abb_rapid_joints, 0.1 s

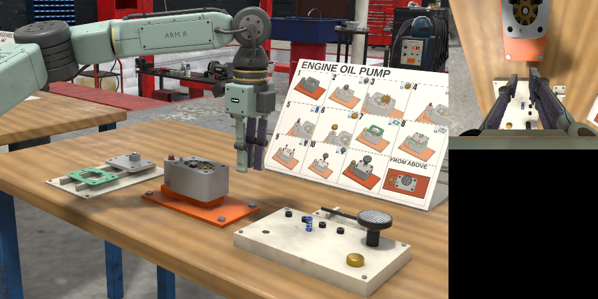R joints -57 103 85 85 -103 -96 36, 773 133 123, 0 0 -100, 90 43 -1, 22. Torso joints 617. Base. Camera 334 -716 420, 40 87 -28, 91 -41 1
MoveAbsJ [-57.3,103.2,84.7,84.8,-103.1,-96.5,36.0], vmax, fine, tool0;
g_MoveTo 21.9;
Set_torso [617.5];
Set_base [0.0,0.0,0.0];

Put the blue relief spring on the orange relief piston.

MoveAbsJ [-50.0,103.3,85.9,81.6,-103.0,-95.7,32.0], vmax, fine, tool0;
